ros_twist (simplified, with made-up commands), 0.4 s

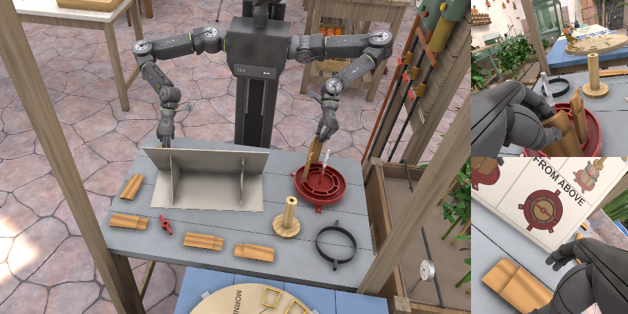R 505 -302 818, 1 0 -100, 100 0 1, 66, tips 13 0 105, 20 78 106, 5 78 105, -8 33 55, -18 33 50. L 490 294 935, 36 -35 -86, -86 -48 -17, 3, tips 12 -33 104, 19 -48 105, 5 -48 105, -8 -36 47, -18 -35 43. Base. Camera 1586 119 1837, -72 -9 -69, -16 99 3

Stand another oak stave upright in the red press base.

right_twist: {linear: {x: 0.001, y: -0.003, z: -0.001}, angular: {x: -0.01, y: 0.01, z: 0.00}}
right_gripper: {position: 0.066}
right_thumb: {thumb_x: 0.000, thumb_y: 0.000, thumb_z: 0.000}
right_index: {index_x: 0.000, index_y: 0.000, index_z: 0.000}
right_middle: {middle_x: 0.000, middle_y: 0.000, middle_z: 0.000}
right_ring: {ring_x: 0.000, ring_y: 0.000, ring_z: 0.000}
right_little: {little_x: 0.000, little_y: 0.000, little_z: 0.000}
left_twist: {linear: {x: 0.000, y: 0.000, z: 0.000}, angular: {x: 0.00, y: 0.00, z: 0.00}}
left_gripper: {position: 0.000}
left_thumb: {thumb_x: 0.000, thumb_y: 0.000, thumb_z: 0.000}
left_index: {index_x: 0.000, index_y: 0.000, index_z: 0.000}
left_middle: {middle_x: 0.000, middle_y: 0.000, middle_z: 0.000}
left_ring: {ring_x: 0.000, ring_y: 0.000, ring_z: 0.000}
left_little: {little_x: 0.000, little_y: 0.000, little_z: 0.000}
cmd_vel: {linear: {x: 0.000, y: 0.000}, angular: {z: 0.000}}
